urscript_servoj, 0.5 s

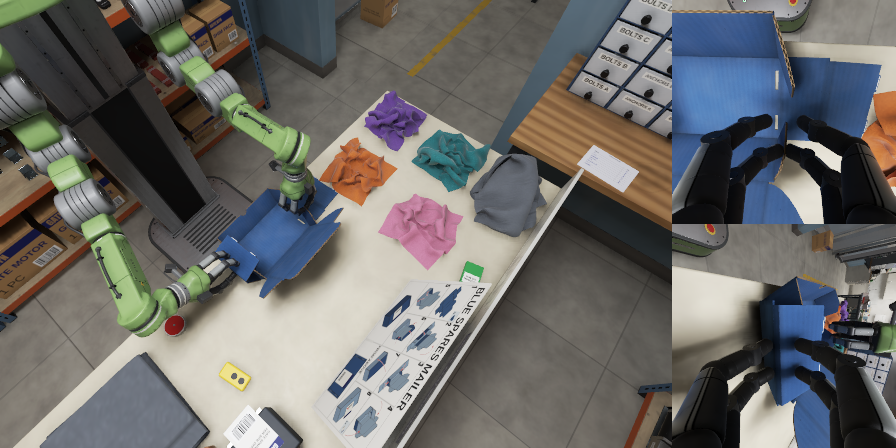R joints 16 7 64 18 100 -130 -54, 551 -133 870, -2 82 -58, -1 58 82, 23, tips 19 -20 147, 18 20 147, -18 20 147, -18 -20 147. L joints -6 6 71 27 51 -131 -35, 574 129 870, 0 -5 -100, -1 100 -5, 26, tips 18 21 147, 18 -21 147, -18 -7 143, -18 8 144. Torso joints 664. Base. Camera 1012 -211 1806, -30 34 -89, 78 63 -2
servoj([0.2872, 0.1176, 1.1100, 0.3185, 1.7533, -2.2767, -0.9505]) # right
rq_move(208) # right
set_thumb([0.019, -0.020, 0.147]) # right
set_index([0.018, 0.020, 0.147]) # right
set_middle([-0.018, 0.020, 0.147]) # right
set_ring([-0.018, -0.020, 0.147]) # right
servoj([-0.1098, 0.1128, 1.2440, 0.4627, 0.8868, -2.2853, -0.6047]) # left
rq_move(202) # left
set_thumb([0.018, 0.021, 0.147]) # left
set_index([0.018, -0.021, 0.147]) # left
set_middle([-0.018, -0.007, 0.143]) # left
set_ring([-0.018, 0.008, 0.144]) # left
set_torso([0.664])
set_base([0.000, 0.000, 0.0000])

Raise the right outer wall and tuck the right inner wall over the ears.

servoj([0.2868, 0.1179, 1.1203, 0.3080, 1.7533, -2.2767, -0.9500]) # right
rq_move(209) # right
set_index([0.018, 0.019, 0.147]) # right
set_ring([-0.018, -0.019, 0.147]) # right
servoj([-0.1198, -0.0258, 1.3049, 0.5394, 0.8857, -2.2837, -0.5949]) # left
set_middle([-0.018, 0.006, 0.136]) # left
set_ring([-0.018, -0.004, 0.138]) # left
set_torso([0.662])
